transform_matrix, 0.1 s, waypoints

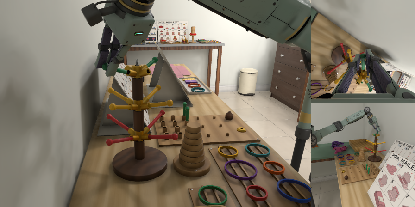R 863 -261 296, 5 -61 -79, 3 -79 61, 14. Base. Camera 1105 224 399, -57 -75 -34, -80 60 0
matrix: 0.998 0.029 0.049 0.863 0.053 -0.793 -0.607 -0.261 0.021 0.608 -0.794 0.296; gripper: 0.014
base: 0.000 0.000 0.000

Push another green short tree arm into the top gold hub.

matrix: 0.998 0.026 0.054 0.856 0.053 -0.796 -0.603 -0.263 0.027 0.604 -0.796 0.293; gripper: 0.000
